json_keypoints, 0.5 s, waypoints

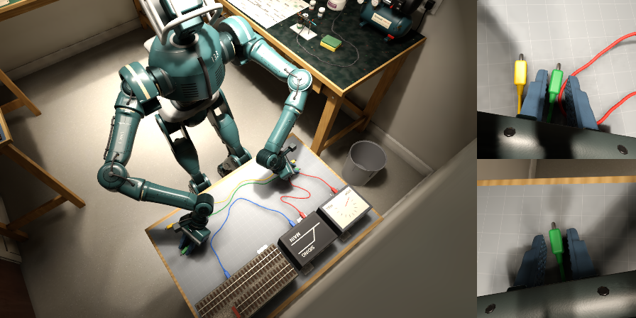R 515 -381 18, 16 -62 -76, -97 -24 0, 25. L 513 154 21, 20 62 -76, 95 -31 0, 22. Base. Camera 847 -353 1057, -43 29 -86, 60 80 -3
{"right": {"points": [496.0, -305.8, 109.4, 536.7, -375.3, 17.7, 493.4, -386.1, 17.5]}, "left": {"points": [488.9, 79.4, 111.9, 532.9, 147.2, 20.8, 493.3, 160.0, 20.8]}, "base": [0.0, 0.0, 0.000]}

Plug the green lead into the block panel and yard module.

{"right": {"points": [496.1, -305.6, 109.9, 524.9, -378.1, 18.1, 505.5, -382.9, 18.0]}, "left": {"points": [487.9, 79.1, 112.1, 522.5, 150.1, 21.2, 503.5, 156.3, 21.0]}, "base": [0.1, -0.1, 0.000]}
